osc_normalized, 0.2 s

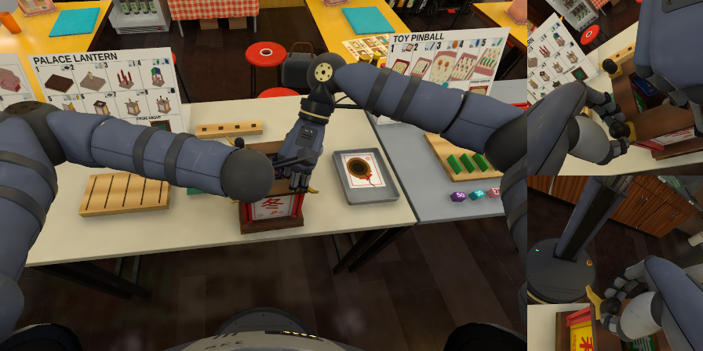R 431 -88 218, 0 0 -100, -91 41 0, 20, tips 15 28 125, 24 63 125, 6 64 125, -10 40 66, -22 39 59. L 414 41 218, 0 0 -100, -94 -34 0, 19, tips 15 -29 125, 24 -63 126, 6 -64 126, -10 -40 66, -21 -40 60. Base. Head 0 56. Camera 122 -1 693, 56 0 -83, 0 -100 0

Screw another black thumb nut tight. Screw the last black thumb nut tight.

[0.000, 0.000, 0.000, 0.000, 0.003, -0.005, 0.69, 0.004, 0.047, -0.016, -0.003, -0.015, -0.008, 0.003, -0.013, -0.008, 0.000, 0.000, -0.013, 0.005, 0.000, -0.013, -0.001, -0.001, -0.004, -0.003, -0.004, -0.004, 0.90, 0.006, -0.050, -0.019, -0.005, 0.011, -0.007, 0.000, 0.010, -0.010, 0.000, 0.000, -0.016, -0.001, 0.001, -0.013, 0.000, 0.000, 0.000, 0.000, 0.000]
